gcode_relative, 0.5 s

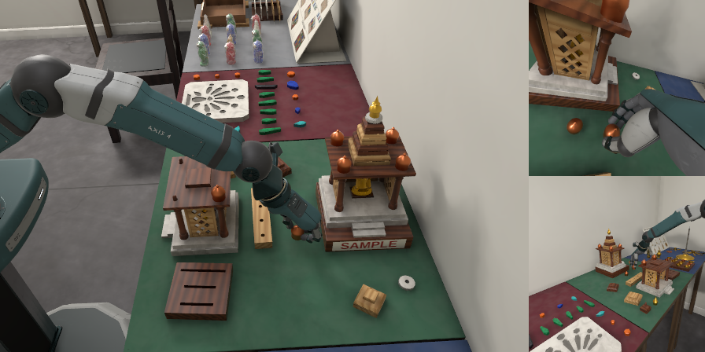R 748 -6 57, -7 32 -94, 85 -47 -23, 23, tips 15 28 124, 24 65 125, 6 67 125. Base. Camera 685 -630 766, -1 75 -66, 100 -2 -4

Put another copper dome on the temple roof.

G91 G1 X-36.4 Y-19.1 Z105.0 A0.1 B-0.3 C-1.5 S7.6
M100 (middle) 0.0 -1.0 0.0
